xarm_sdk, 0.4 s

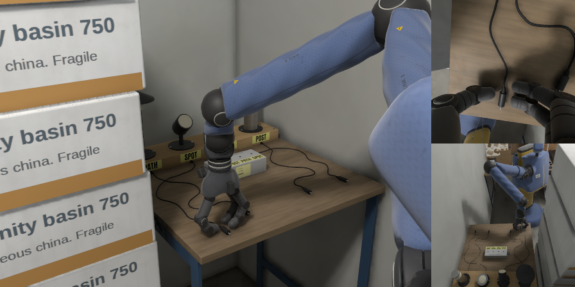R 574 -661 9, -1 -1 -100, -46 -89 1, 27, tips 0 -25 159, 15 24 160, -15 24 160. Base. Camera 160 318 671, 37 -85 -37, -92 -39 -2
arm.set_servo_cartesian([574.2, -660.6, 8.6, 179.5, 0.3, -27.6])
arm.set_gripper_position(151)
arm.move_thumb(0.0, -25.3, 158.6)
arm.move_index(15.2, 24.2, 160.2)
arm.move_middle(-15.2, 24.2, 160.2)
base.move(0.0, 0.0, 0.0)

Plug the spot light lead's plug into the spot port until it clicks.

arm.set_servo_cartesian([573.7, -658.8, -5.3, 179.7, 0.1, -27.6])
arm.set_gripper_position(156)
arm.move_thumb(0.0, -26.4, 159.3)
arm.move_index(15.2, 23.7, 160.2)
arm.move_middle(-15.2, 23.7, 160.2)
